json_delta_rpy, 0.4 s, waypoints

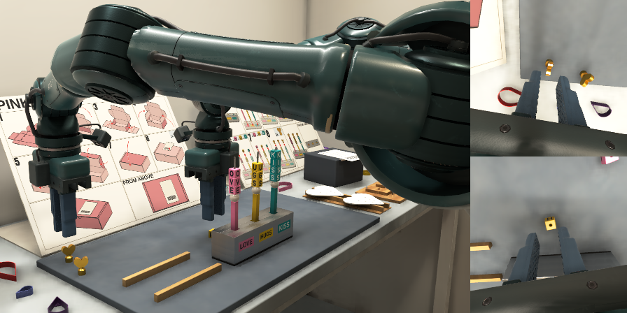R 505 26 65, -1 0 -100, 16 -99 0, 25. L 615 261 75, 1 -1 -100, -99 13 -1, 21. Base. Camera -101 686 370, 63 -75 -22, -76 -65 1

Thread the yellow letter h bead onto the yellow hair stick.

{"right": {"position": {"x": 2.1, "y": -3.9, "z": -39.7}, "rotation": {"roll": 0.4, "pitch": -0.4, "yaw": -0.6}}, "left": {"position": {"x": -0.2, "y": -0.2, "z": 0.3}}, "base": {"forward": -0.2, "left": -0.1, "turn_left": 0.0}}
